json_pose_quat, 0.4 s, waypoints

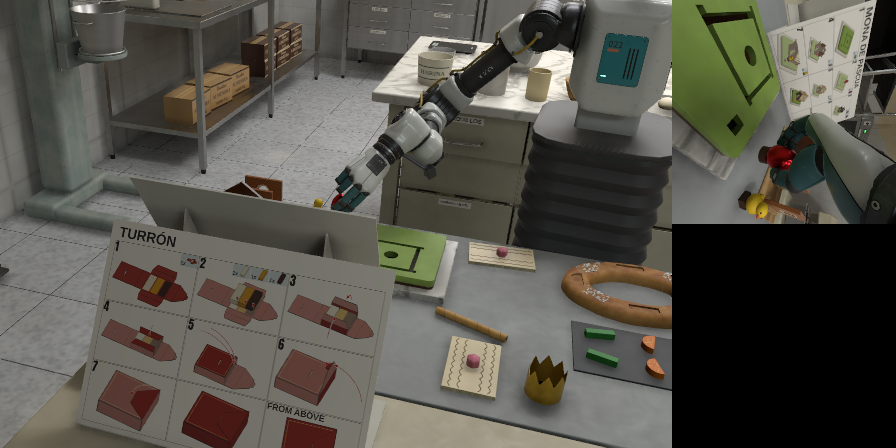R 418 -505 83, 8 -64 -77, 99 11 1, 33, tips 15 22 124, 24 70 125, 6 69 125, -10 41 57, -21 41 52. Base. Camera 1674 -39 730, -83 -31 -46, -38 92 5
{"arm": {"position": [0.418, -0.505, 0.083], "rotation": [0.258, 0.628, 0.700, -0.224], "gripper": 0.033, "thumb": [0.015, 0.022, 0.124], "index": [0.024, 0.070, 0.125], "middle": [0.006, 0.069, 0.125], "ring": [-0.010, 0.041, 0.057], "little": [-0.021, 0.041, 0.052]}, "base": [0.000, 0.000, 0.000]}

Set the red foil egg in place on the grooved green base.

{"arm": {"position": [0.455, -0.432, 0.102], "rotation": [0.285, 0.533, 0.774, -0.191], "gripper": 0.018, "thumb": [0.016, 0.036, 0.121], "index": [0.023, 0.064, 0.123], "middle": [0.006, 0.064, 0.123], "ring": [-0.010, 0.043, 0.056], "little": [-0.021, 0.042, 0.051]}}
